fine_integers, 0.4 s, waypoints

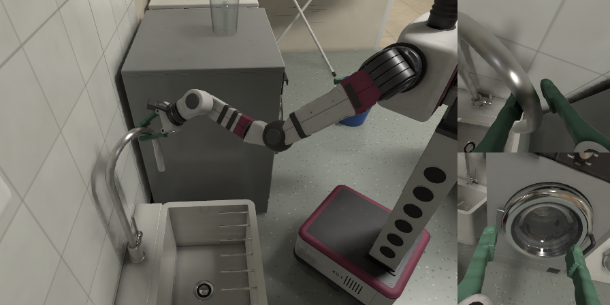R 371 -301 634, 70 66 -28, 70 -72 5, 100. L 610 549 767, 65 53 -54, 76 -40 52, 22. Camera -107 939 1385, 50 -54 -67, -74 -68 -1
37128,-30120,63445,-20451,-8717,-15716,10000,60994,54908,76692,-21494,-17218,-14946,2231

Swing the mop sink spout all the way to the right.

37151,-30143,63415,-20464,-8697,-15718,10000,61429,54983,76867,-21452,-17314,-15134,2164
